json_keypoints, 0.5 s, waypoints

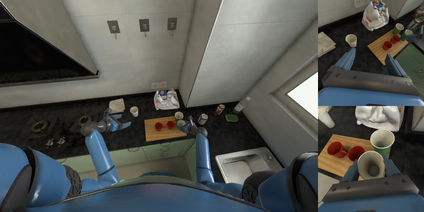R 534 -173 103, 62 43 -66, 57 -82 0, 65. L 462 252 278, 61 -45 -65, -60 -80 0, 88. Base. Head 2 53. Camera 105 2 915, 61 2 -80, 3 -100 0
{"right": {"points": [459.3, -224.8, 181.6, 509.1, -138.1, 102.7, 558.1, -208.0, 103.0]}, "left": {"points": [388.3, 306.2, 355.6, 429.8, 208.5, 278.0, 493.9, 294.9, 278.0]}, "base": [0.0, 0.0, 0.000], "head": [0.029, 0.920]}

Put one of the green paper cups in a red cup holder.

{"right": {"points": [460.6, -171.7, 237.5, 510.1, -84.5, 159.0, 559.2, -153.9, 158.9]}, "left": {"points": [388.3, 306.7, 355.3, 429.3, 208.6, 278.1, 493.8, 294.7, 277.8]}, "base": [0.1, 0.0, 0.000]}
